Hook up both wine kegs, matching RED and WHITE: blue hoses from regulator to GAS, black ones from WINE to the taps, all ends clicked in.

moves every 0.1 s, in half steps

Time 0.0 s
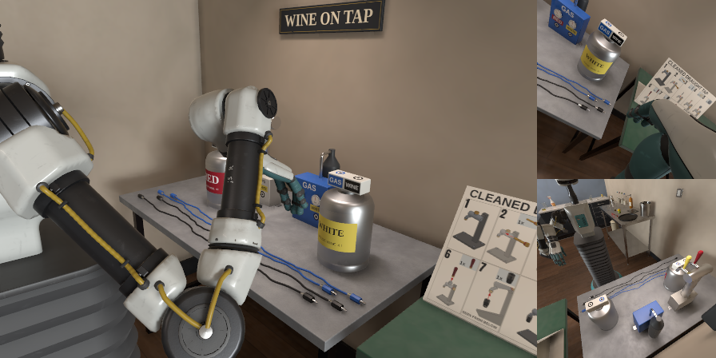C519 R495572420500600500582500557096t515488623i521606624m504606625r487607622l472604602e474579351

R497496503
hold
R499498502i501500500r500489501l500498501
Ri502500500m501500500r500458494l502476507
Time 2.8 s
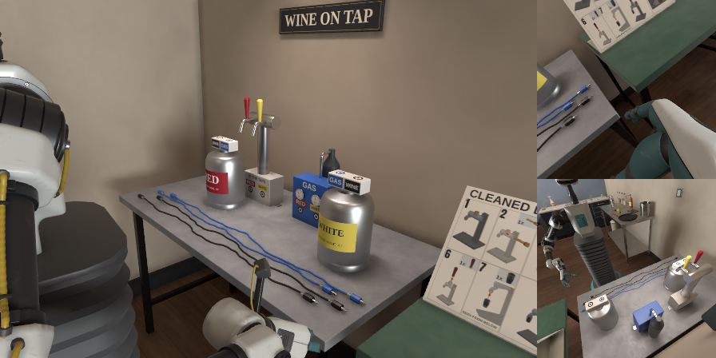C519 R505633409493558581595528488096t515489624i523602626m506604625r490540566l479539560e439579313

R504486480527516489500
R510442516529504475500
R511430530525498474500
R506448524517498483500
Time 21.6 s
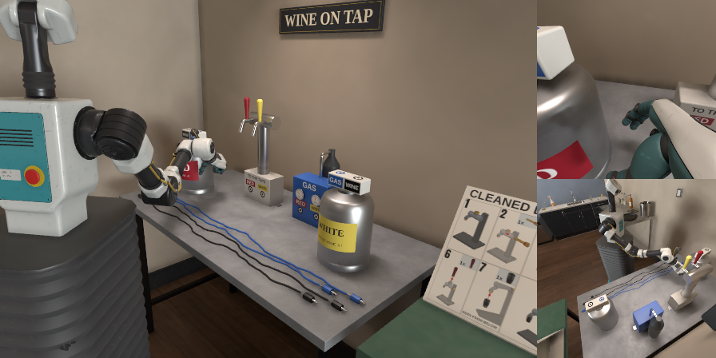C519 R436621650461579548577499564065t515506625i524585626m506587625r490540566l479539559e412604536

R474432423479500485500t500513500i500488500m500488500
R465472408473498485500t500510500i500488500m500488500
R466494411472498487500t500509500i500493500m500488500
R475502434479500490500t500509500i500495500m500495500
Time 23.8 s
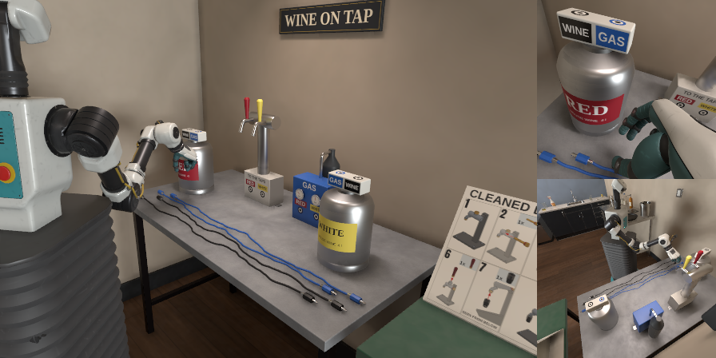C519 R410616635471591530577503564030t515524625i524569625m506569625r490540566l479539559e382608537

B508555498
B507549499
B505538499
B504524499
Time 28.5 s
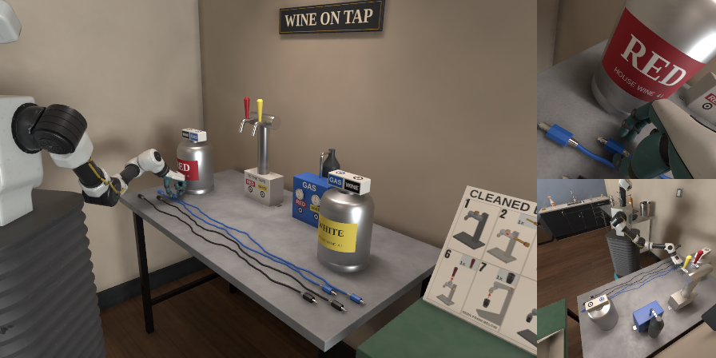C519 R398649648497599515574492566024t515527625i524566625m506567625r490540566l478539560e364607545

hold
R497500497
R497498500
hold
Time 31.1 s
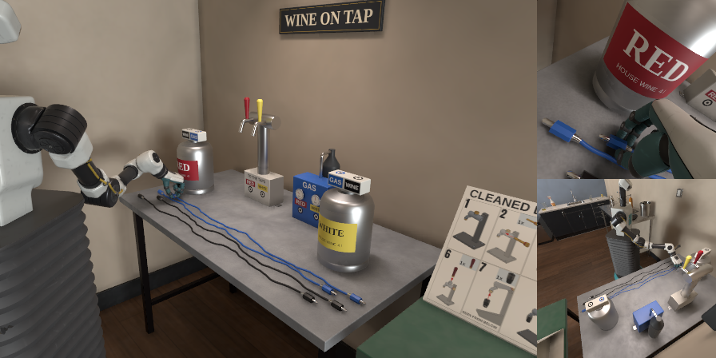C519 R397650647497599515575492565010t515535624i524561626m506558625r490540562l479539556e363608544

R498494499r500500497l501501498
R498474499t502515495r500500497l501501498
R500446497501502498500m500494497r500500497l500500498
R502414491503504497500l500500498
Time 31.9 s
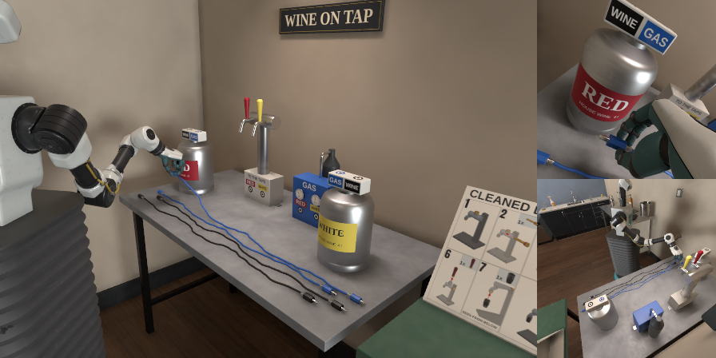C519 R401619640503597522582485556010t515535624i524561626m506558625r491541557l479540552e360608544

R533380449515522492500
R536382449515522492500
R538384449515522492500r500502499l500501499
R540388447518520491500
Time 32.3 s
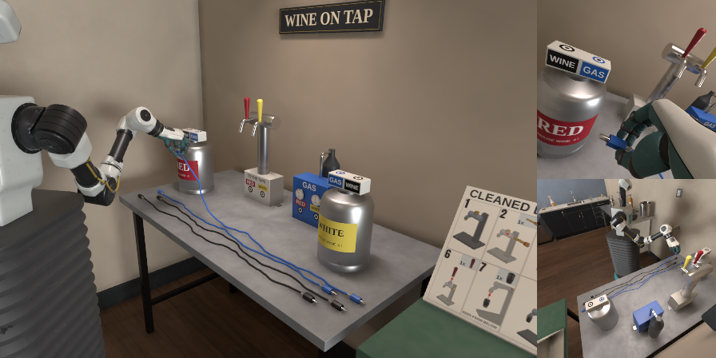C519 R409595630512594532588475540010t515535624i524561626m506558625r490542556l478542551e360607545

R542388444518522491500
R546392437516522490500
R547400429515522492500
R551416418515524492500
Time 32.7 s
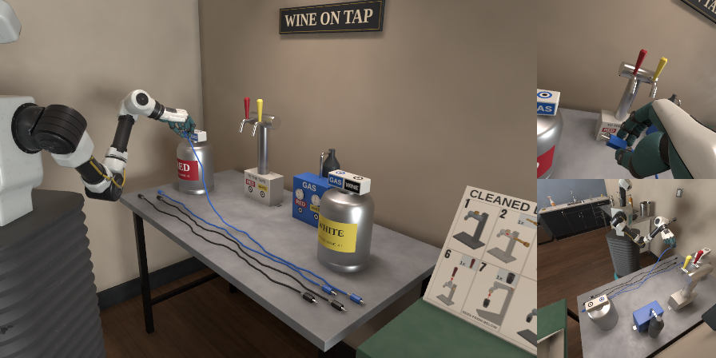C519 R420574616523588541591465522010t515535624i524561626m506558625r490543556l478542551e365604548

R555432410513524490500
R557454399509524489500
R558472392506524490500
R552486392505524491500
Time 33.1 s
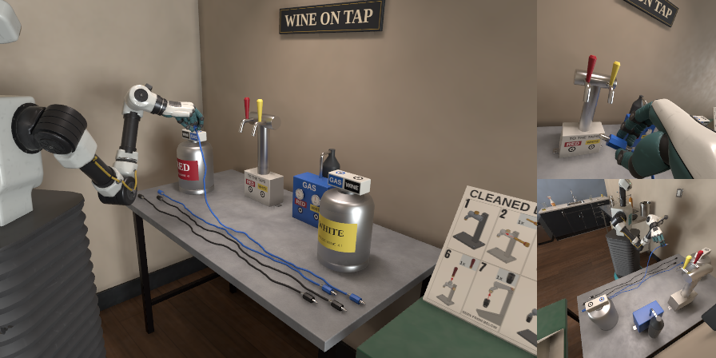C519 R433566595537583542591458503010t515535624i524561626m506558625r490543556l478542551e376607545

R545492397503522490500
R534496411502518491500
R525496427501514493500
R512496458500510497500
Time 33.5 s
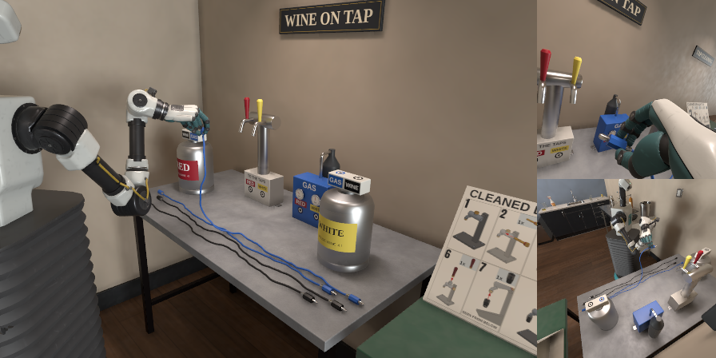C519 R441565578546580539588453492010t515535624i524561626m506558625r490543556l478542551e390612535

R502496486
hold
hold
hold
hold
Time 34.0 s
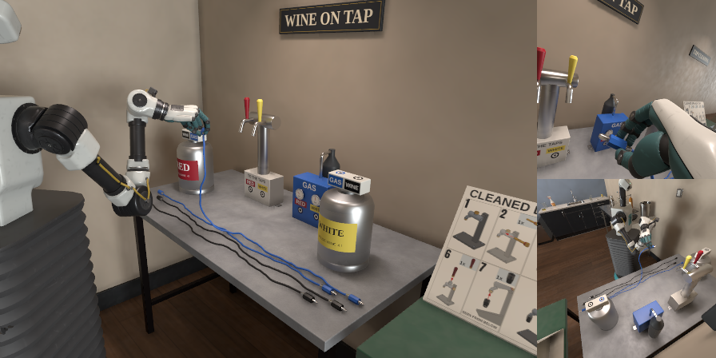C519 R441565577546580538588454491010t515535624i524561626m506558625r490543556l478542551e391612534

B505501496
B512502488
B521503480
B529503472
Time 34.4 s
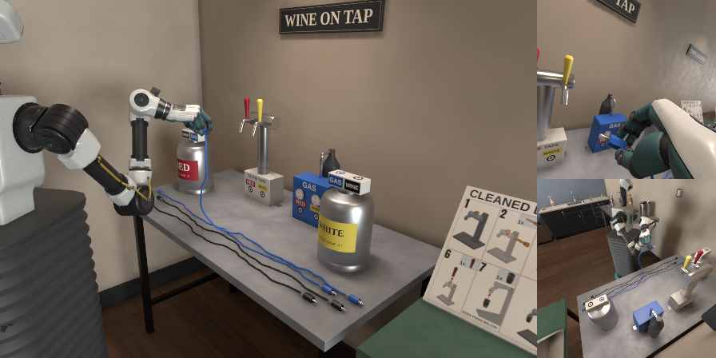C519 R444565577547580537588454488010t515535624i524561626m506558625r490543556l478542551e392612537

B537504466
B542505461
B544505458
B546505455
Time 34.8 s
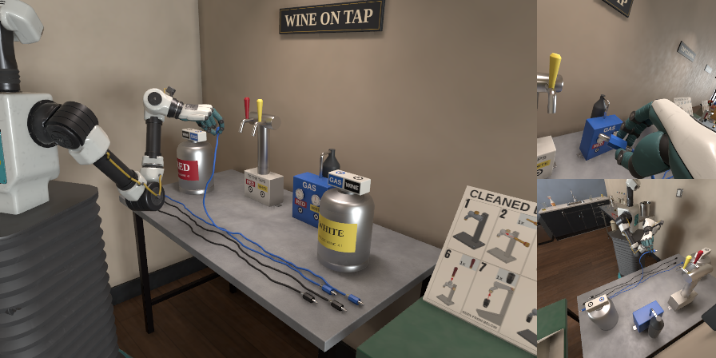C519 R455565581551580531586454478010t515535624i524561626m506558625r490543556l478542551e399612546

R498496499 B546505456
B545505457
B541504461
B536504466
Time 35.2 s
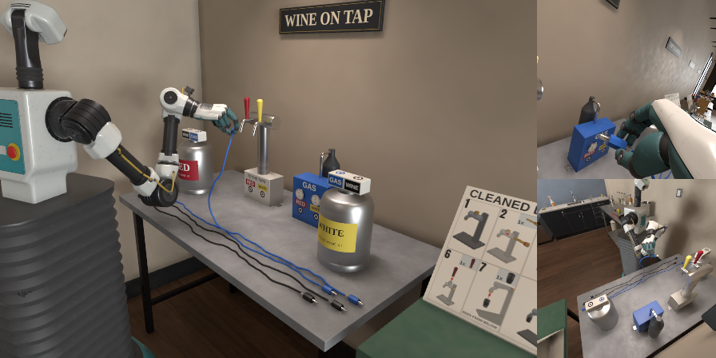C519 R467565583555580524582454467010t515535624i524561626m506558625r490543556l478542551e407612555

B529503472
B521503479
B512502488
hold
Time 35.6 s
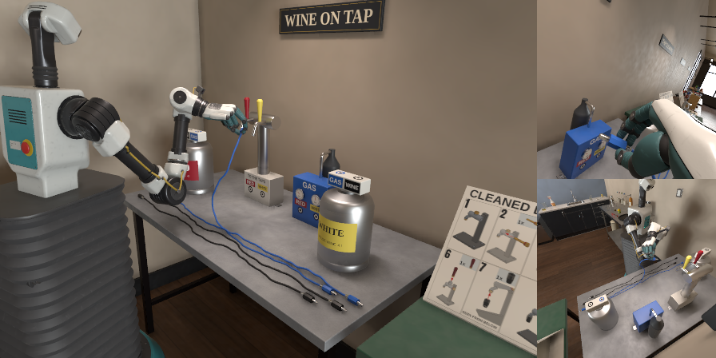C519 R474565583556580520580454462010t515535624i524561626m506558625r490543556l478542551e412612559

hold
hold
hold
hold
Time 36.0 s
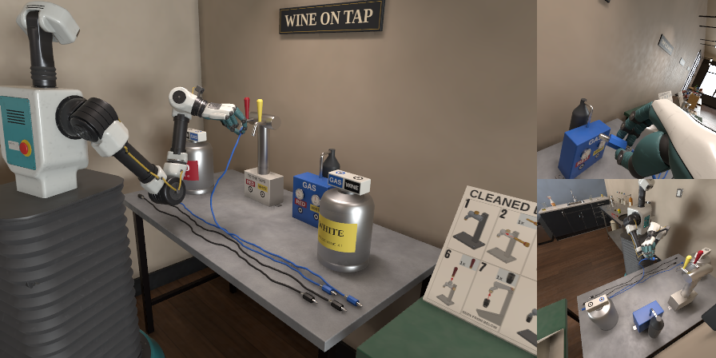C519 R474565582556580520580454462010t515535624i524561626m506558625r490543556l478542551e412612559

hold
R496496499
hold
hold
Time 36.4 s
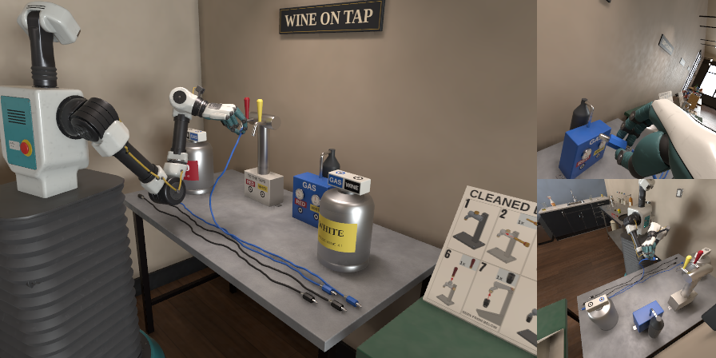C519 R474565582556580520580454462010t515535624i524561626m506558625r490543556l478542551e412612559

hold
hold
hold
hold
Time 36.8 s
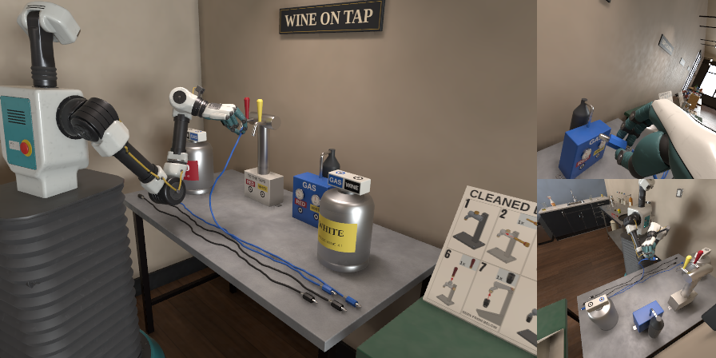C519 R474565582556580520580454462010t515535624i524561626m506558625r490543556l478542551e412612559

hold
R516518487501506498500
R538542477501510498500
R555568478500514506500
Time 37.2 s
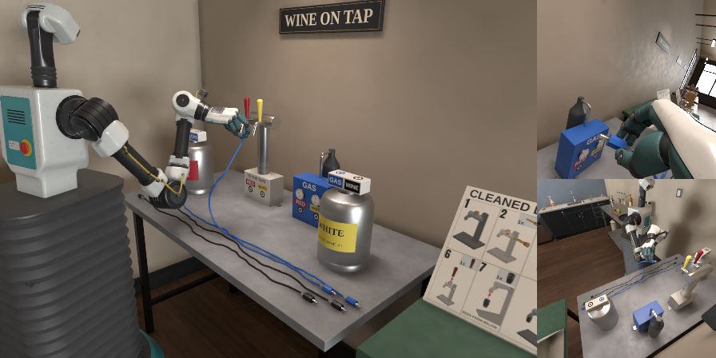C519 R478570580557580519578453459010t515535624i524561626m506558625r490543556l478542551e415614550

R563584488501516511500
R563594493501516517500
R563598493503518521500
R560598488506520524500
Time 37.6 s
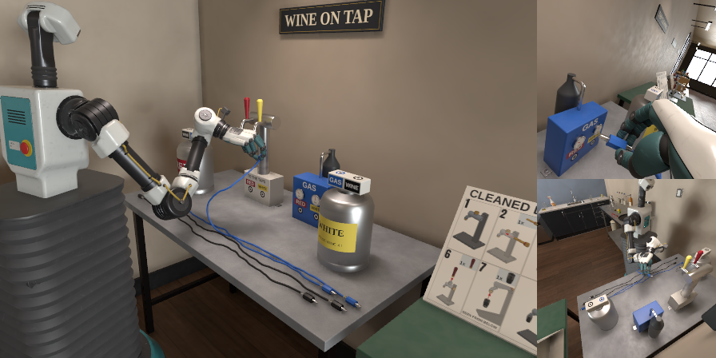C519 R491590578549586513578463449010t515535624i524561626m506558625r490543556l478542551e422615535

R557600485506522526500
R554602483505524528500
R548602483507526529500
R539604485505526531500
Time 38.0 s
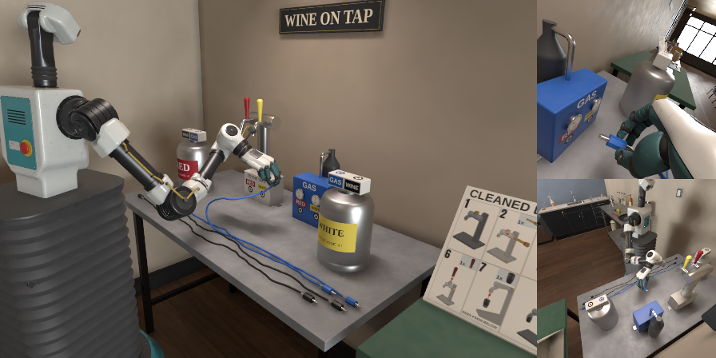C519 R503613575533594510573482435010t515535624i524561626m506558624r490543556l478542551e426612531

R530598489502526528500
R524590494502522525500
R517576496502520520500
R511558496503516515500
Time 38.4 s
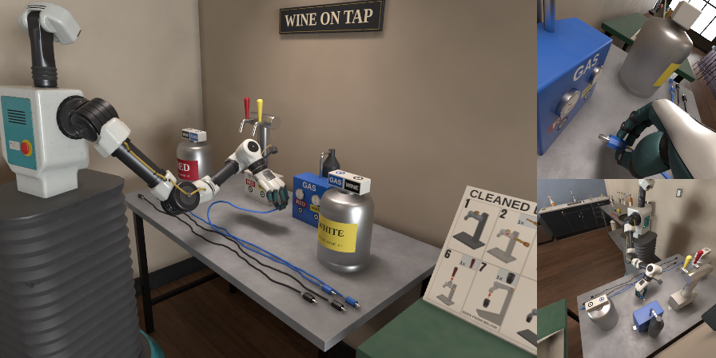C519 R508633573516598507563496423010t515535624i524561626m506558624r490543556l478542551e428610536

R508544496501512511500
R503522497500506506500
hold
hold
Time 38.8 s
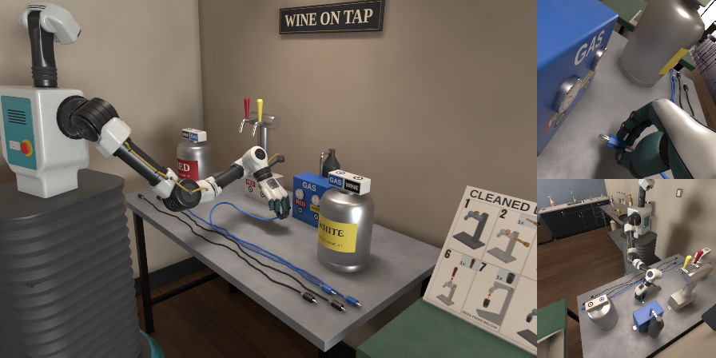C519 R509640573511599507559500419010t515535624i524561626m506558624r490543556l478542551e428609538

hold
hold
hold
hold
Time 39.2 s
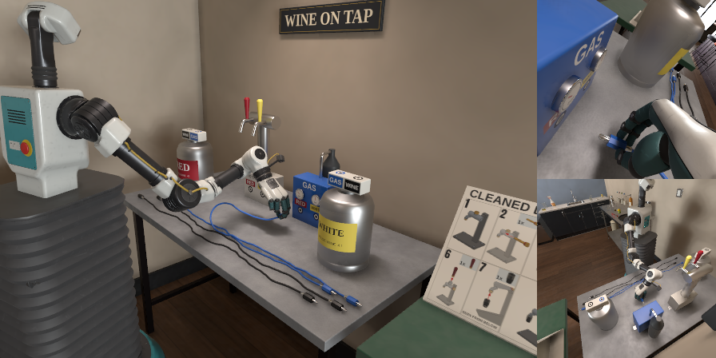C519 R509640573511599507559500419010t515535624i524561626m506558624r490543556l478542551e428609538

hold
hold
hold
hold
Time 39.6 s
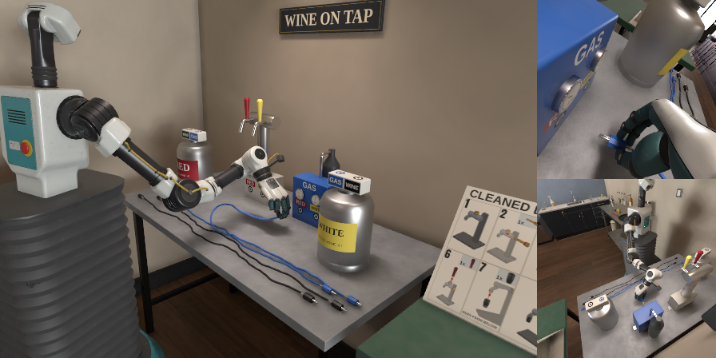C519 R509640573511599507559500419010t515535624i524561626m506558624r490543556l478542551e428609538

hold
hold
hold
hold
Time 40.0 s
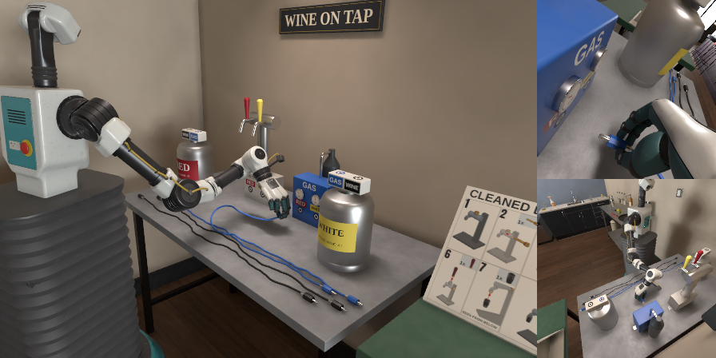C519 R509640573511599507559500419010t515535624i524561626m506558624r490543556l478542551e428609538

hold
hold
hold
hold
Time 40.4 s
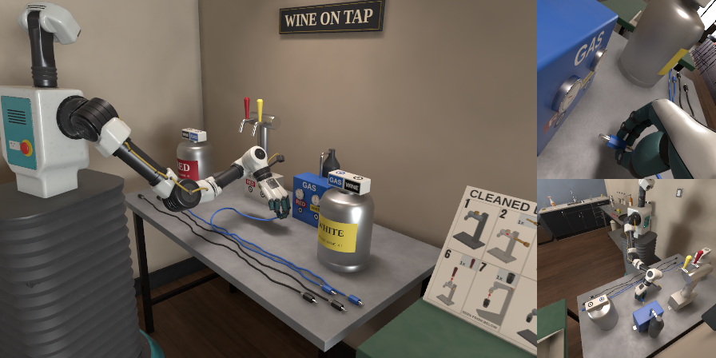C519 R509640573511599507559500419010t515535624i524561626m506558624r490543556l478542551e428609538

hold
hold
hold
hold
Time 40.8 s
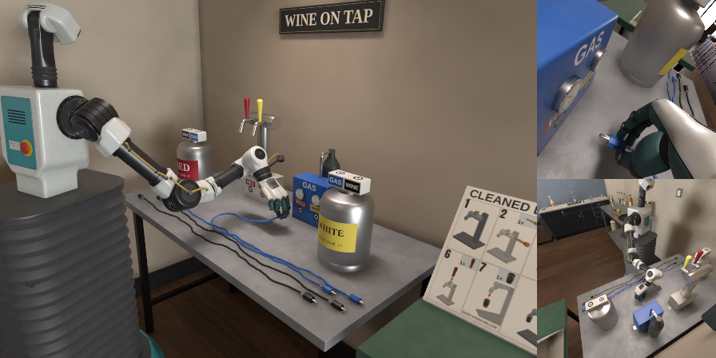C519 R509640573511599507559500419010t515535624i524561626m506558624r490543556l478542551e428609538

hold
Rt501516495m500495498
hold
R502496501
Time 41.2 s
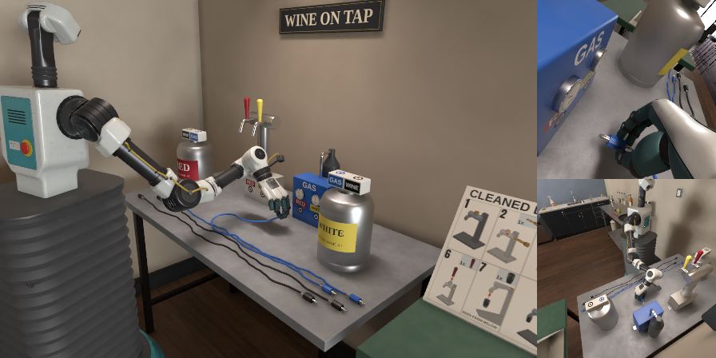C519 R509640573511599507559500419010t515535624i524561626m506558625r490543556l478542551e428609538

R515498513
R529502525500498500500
R534502528
R532500527
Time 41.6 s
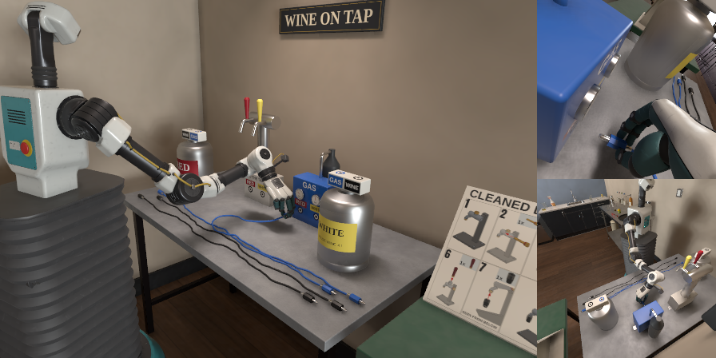C519 R515641577510599507560500420010t514535624i524561626m506559625r490543556l478542551e430605546

R526498522
R517496517
R511494509
R508494506
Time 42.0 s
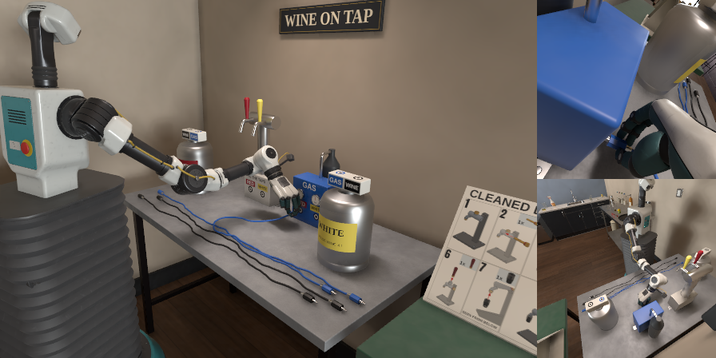C519 R520641581510599507560500420010t514535624i524561626m506559625r490543556l478542551e432600552

R503496505
R503496505
R503496505
R503494505
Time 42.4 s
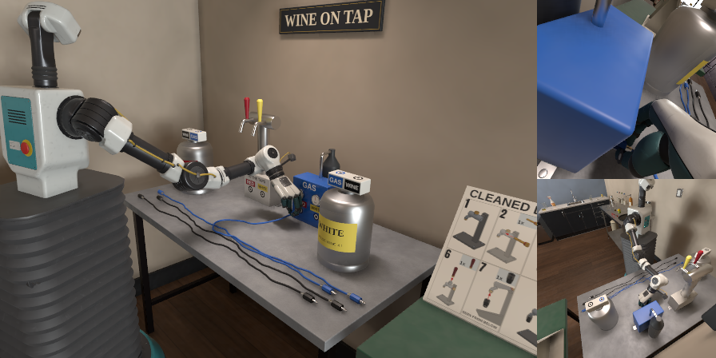C519 R521641582510599507560500420010t514535624i524561626m506559625r490543556l478542551e432598555

R502494507
hold
R499496502
hold
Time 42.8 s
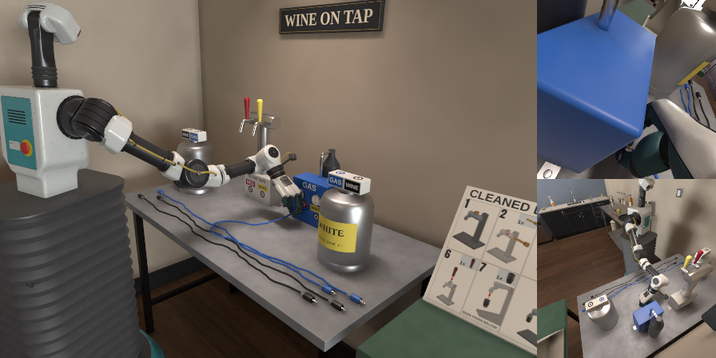C519 R522641583511599507559500420010t514535624i524561626m506559625r490543556l478542551e433597556

hold
R500494506t503518493i498489496m500492497
R504494508t504526489i497485495m499489495
R504494511t504527488i497485494m499488494
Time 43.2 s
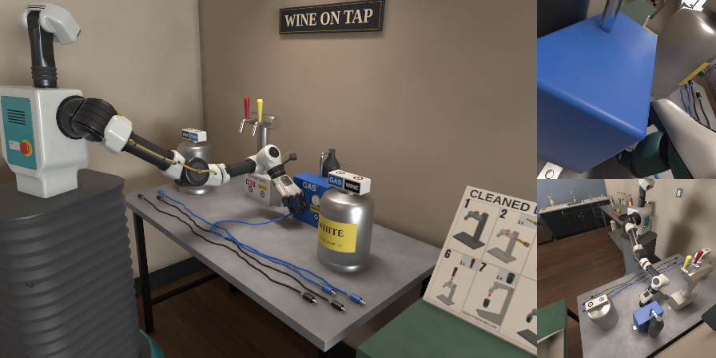C519 R522641584510599507559500419009t514536624i524561626m506559625r490543556l478542551e433595557

R505494512i498484494m499487494
R504494511
R504494508
R502494510
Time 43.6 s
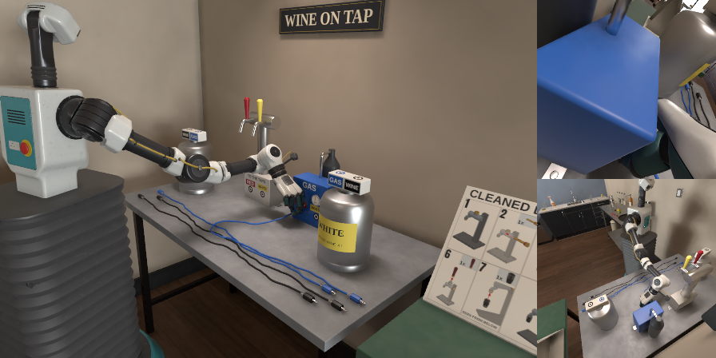C519 R523641585510599507559499419008t513537624i525561626m505559625r490543556l478542551e433593560

hold
R501494508
hold
hold
R505494512
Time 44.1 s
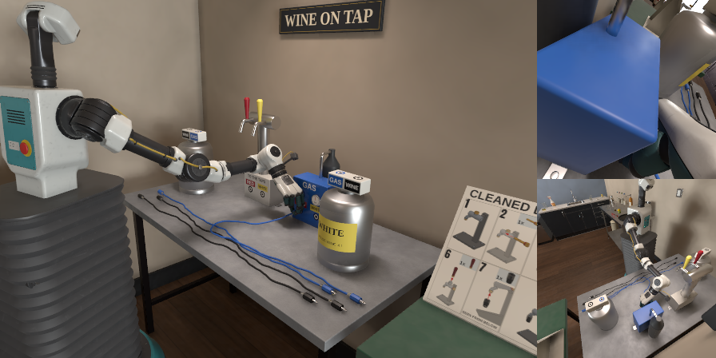C519 R523641585510599507559499419008t513537624i525561626m505559625r490543556l478542551e433593560

R507494516
R507494522
R508492525
R506494521
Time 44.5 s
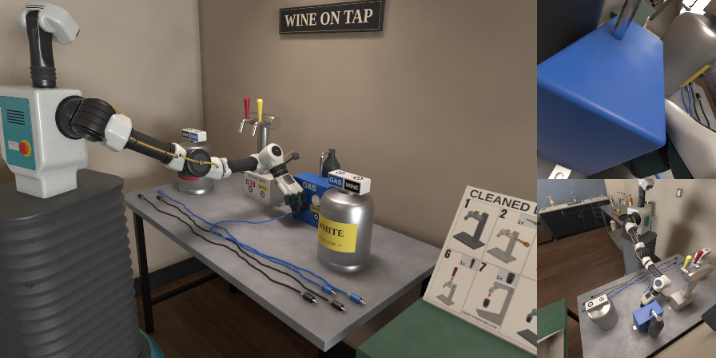C519 R524641586510599506558499419008t513537623i525561626m505559625r490543556l478542551e434589563

R505494522
R504492520
hold
R504494514
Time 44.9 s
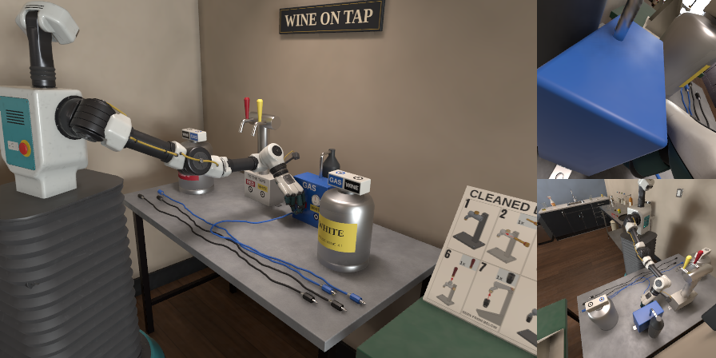C519 R524640586510599506558499419008t512537623i525562626m504559625r490543556l478542551e434588564

R501496508
R499496504504496498500
R499498502
R497498500
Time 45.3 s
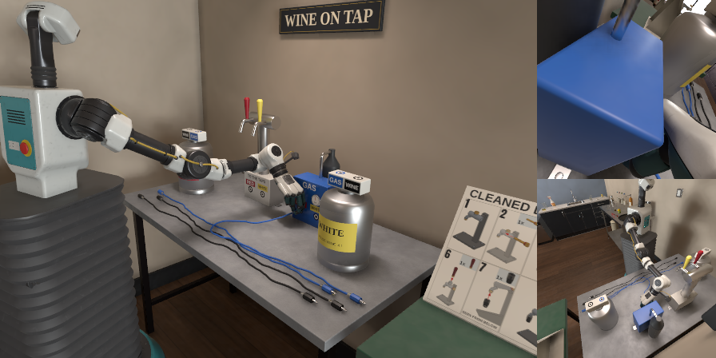C519 R524641586510599507559500419008t513537623i525561626m505559625r490543556l478542551e434591562

R496498499
hold
R497498500
hold
hold
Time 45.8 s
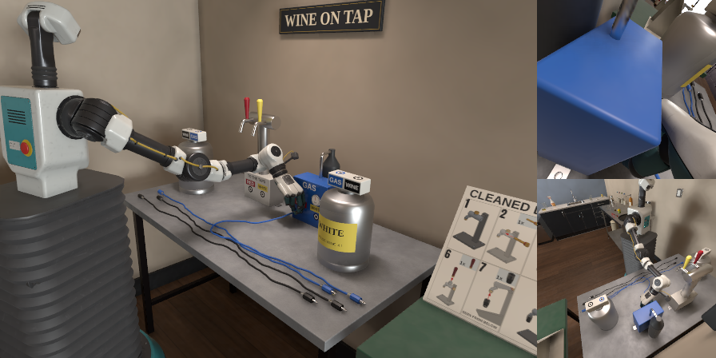C519 R524640586510599507559500420008t514537623i526561626m505559625r490543556l478542551e434592560

R494498498
R491498495
R490498494
hold
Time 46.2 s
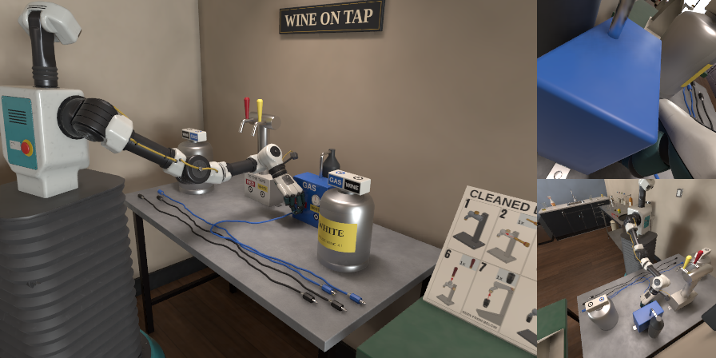C519 R524641586511599508560500420008t515537624i526561626m505558625r490543556l478542551e433594559

Rt502517493i496489496m500492496r500499502l500499501
Rt501501499i498499499m501503499r500498506l501498505
Rt500489501i499506500m501510500r500499506l500499506
R494498495t500487501i499507499m501511500r500498508l501498507
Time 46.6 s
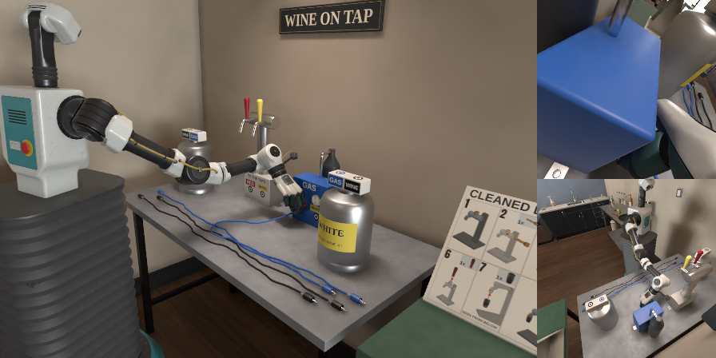C519 R523641585510599508560500420018t515532624i524565626m506564625r490541561l478540556e433594559

Rt499487501i499507500r500499505
Rt500495500i499504500m500503500r500499503
Ri500501500r500500501l500500501
R497492497
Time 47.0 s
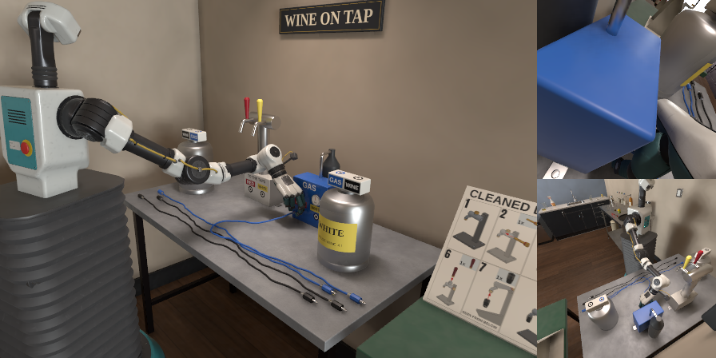C519 R523641585510599508560500420031t515524624i524570625m506570625r490540565l479539559e433594559

R495474496
R489456491
R471456475
R450468460
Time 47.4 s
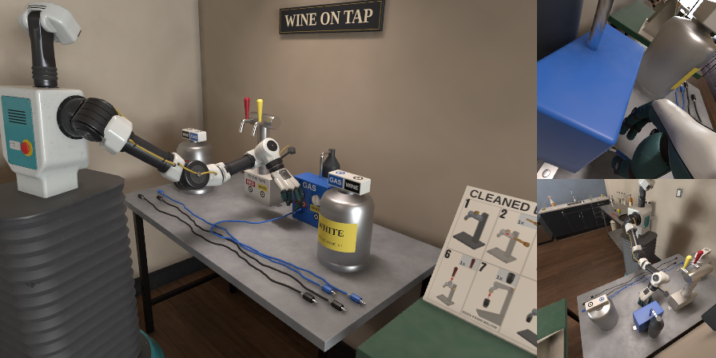C519 R521635583511599508560500420031t515524624i524569625m506570625r490540566l479539560e433597554

R445480453
R448484456
R464490472499500502500
R483494489
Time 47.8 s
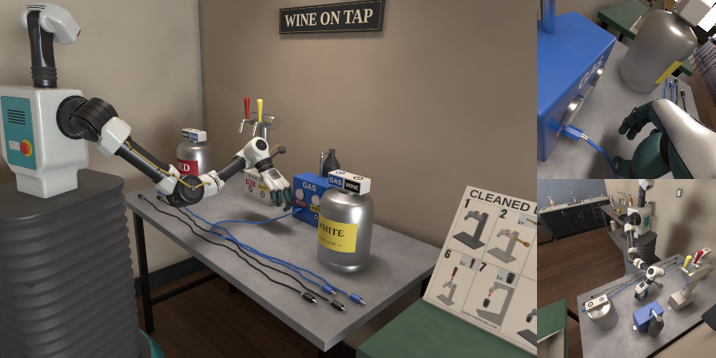C519 R511632574511599508560500420031t515524624i524569625m506570625r490540566l479539560e430606541

hold
hold
R494486495496486502500
R488476490493472502500
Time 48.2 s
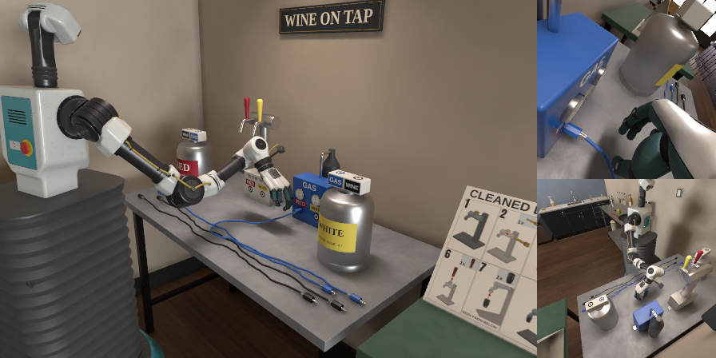C519 R510630574509599506565499424031t515524624i524569625m506570625r490540566l479539560e430606540

R483466486489462501500
R479460485485454503500
R476460485483450504500
R472462487482448506500
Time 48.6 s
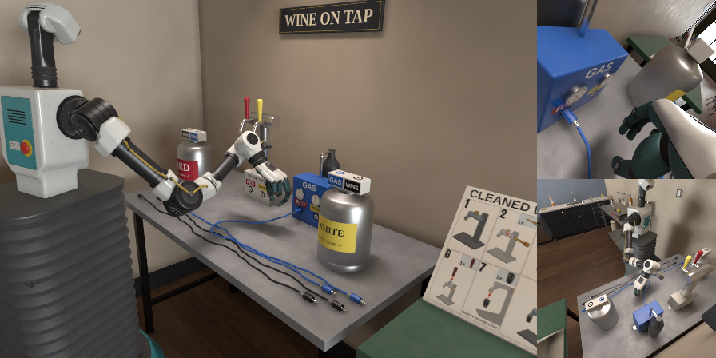C519 R506623570506600498586493450031t515524624i524569625m506570625r490540566l479539560e431608530

R466472487480448504500
R462480489479450506500
R457488489479450509500
R455492491478450510500
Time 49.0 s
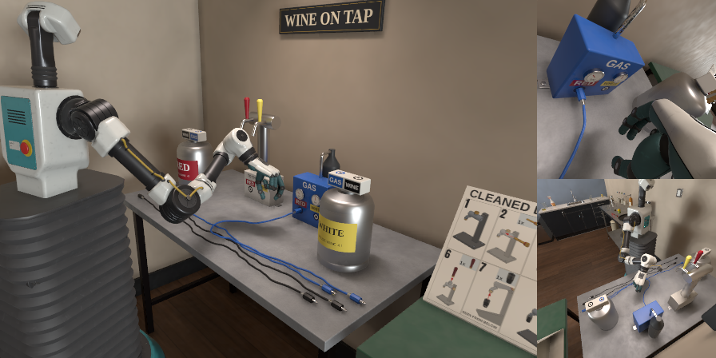C519 R498620567505599484599493486031t515524624i524569625m506570625r490540566l479539560e431608518

R454498492479454509500
R455498494481458507500
R461498496482464506500
R469498497485470505500
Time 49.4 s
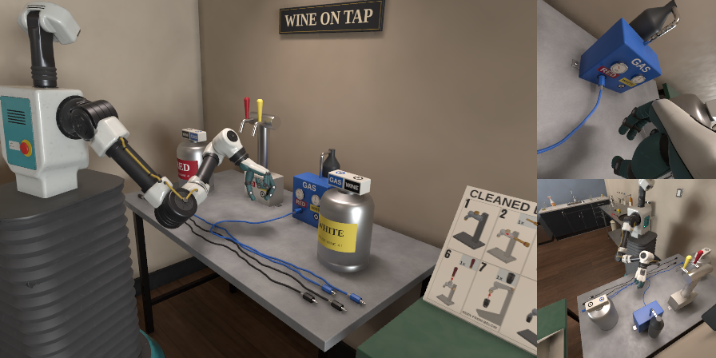C519 R490620566507596472599498516031t515524624i524569625m506570625r490540566l479539560e430608510

R480500499
R491498498497494503500
hold
R499496502500500500500
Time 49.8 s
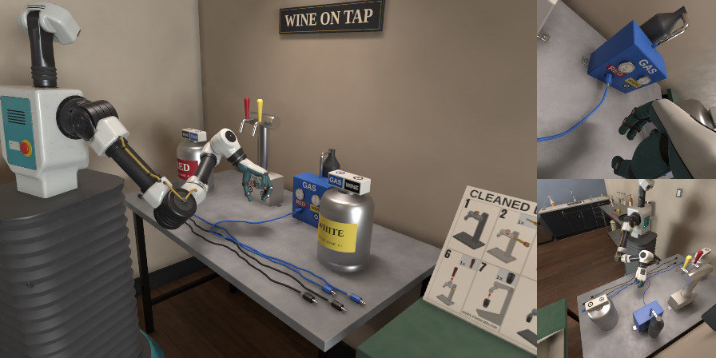C519 R488621565506595470598500521031t515524624i524569625m506570625r490540566l479539560e430607508

R499496502
hold
B500500499
B499496492
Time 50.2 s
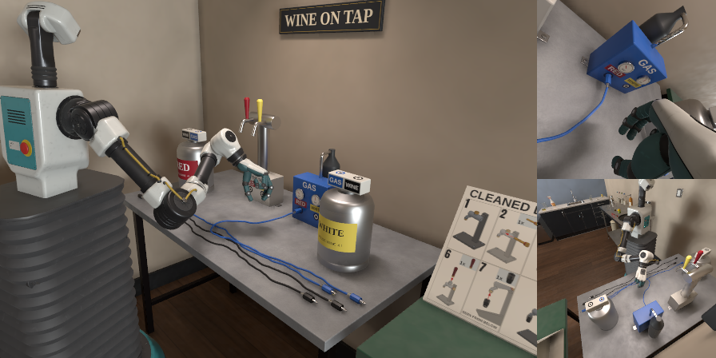C519 R488621565506595470598500521031t515524624i524569625m506570625r490540566l479539560e430607508

B499490480
B498482465
B497476452
B496470442
